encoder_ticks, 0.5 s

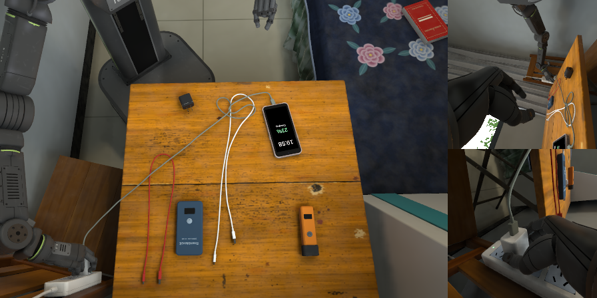R joints 41 52 -20 45 86 -62 -111, 579 -555 637, 43 -33 -84, 43 89 -13, 33, tips 27 21 103, 20 68 105, 2 64 105, -8 36 47, -19 36 43. L joints -13 44 19 122 124 -68 -100, 384 219 793, 55 -62 -55, 28 77 -58, 12, tips 13 -22 104, 13 -57 105, 5 -36 62, -8 -34 55, -18 -33 50. Torso joints 505. Base. Camera 814 -263 1551, -26 21 -94, 63 78 0
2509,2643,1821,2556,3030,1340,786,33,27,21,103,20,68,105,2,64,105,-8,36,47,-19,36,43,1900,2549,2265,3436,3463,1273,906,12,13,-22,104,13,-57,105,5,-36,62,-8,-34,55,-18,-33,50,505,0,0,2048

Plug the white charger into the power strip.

2460,2662,1829,2631,3025,1369,843,19,18,46,94,18,48,101,4,47,100,-8,36,47,-18,35,43,1900,2549,2265,3435,3463,1273,906,12,13,-22,104,13,-57,105,5,-37,62,-9,-34,55,-18,-33,50,505,0,0,2048
